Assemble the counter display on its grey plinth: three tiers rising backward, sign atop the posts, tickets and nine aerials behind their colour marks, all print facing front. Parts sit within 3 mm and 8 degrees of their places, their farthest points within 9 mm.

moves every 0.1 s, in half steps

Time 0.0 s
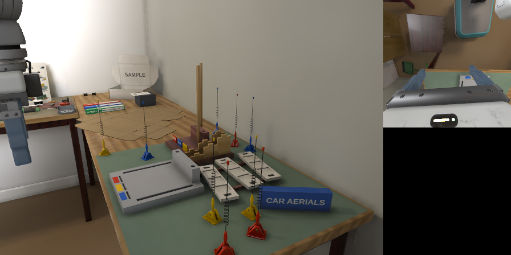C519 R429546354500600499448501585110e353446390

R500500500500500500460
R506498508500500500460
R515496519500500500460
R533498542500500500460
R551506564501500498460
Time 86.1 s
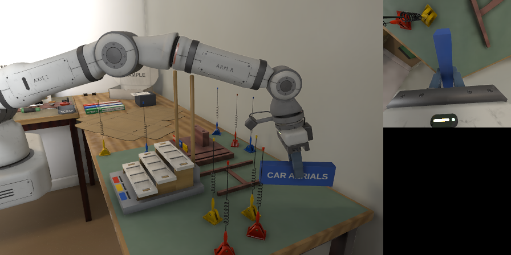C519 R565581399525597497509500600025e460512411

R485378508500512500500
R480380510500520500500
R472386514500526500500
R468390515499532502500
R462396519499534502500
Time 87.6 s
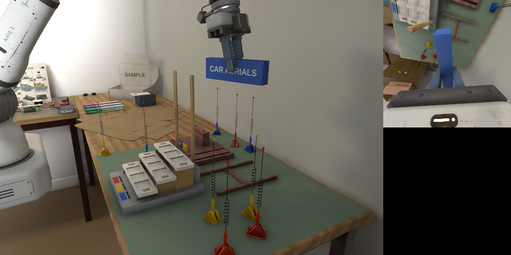C519 R526522421518597481575499566025e425462426

R397472560500536500500
R395476561499534502500
R398476558501532503500
R408482551501524503500
R423488545500516500500
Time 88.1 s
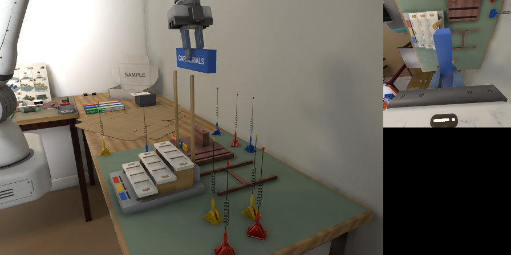C519 R501517435512597477589500545025e405451430

R445500533500508500500
R464504522
R484506510
hold
hold
hold
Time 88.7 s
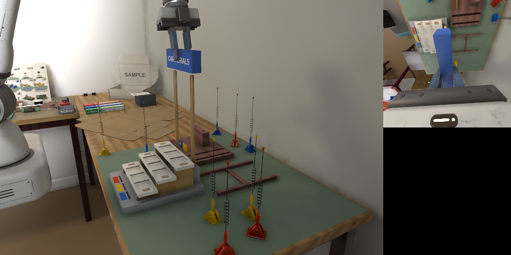C519 R495517439511597477590499543025e399448431

hold
R500500500
R501504498
R501506498
R500508500
R500508500
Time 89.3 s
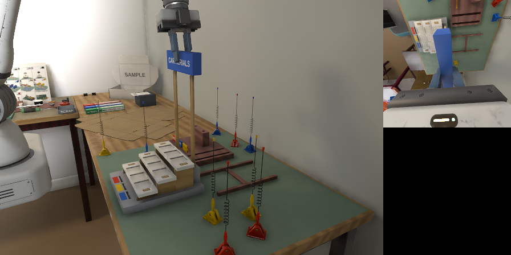C519 R495519439511597477590500543025e399448431

R500510500
R500510500
R500510500
R498510499
R500512500
